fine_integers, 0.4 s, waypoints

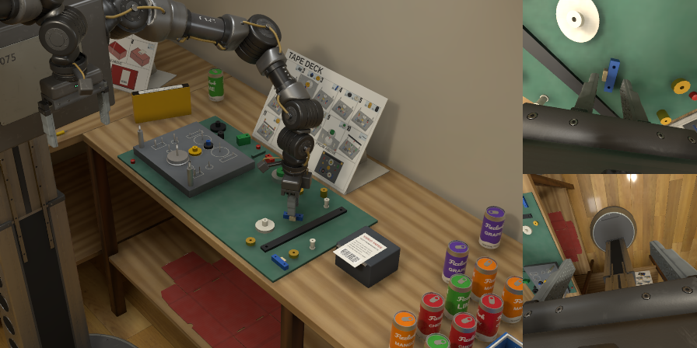R 317 -30 534, 0 0 -100, 0 -100 0, 110. L 353 554 51, -1 -1 -100, -52 85 0, 33. Base. Camera 1506 -688 1335, -59 57 -57, 70 72 0
31704,-2985,53398,-31414,16,11,11000,35336,55365,5128,8478,-30153,51,3253,0,0,0

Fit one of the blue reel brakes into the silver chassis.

31557,-2969,53430,-31413,9,7,11000,35445,55380,2436,8726,-30165,27,3253,1,3,0
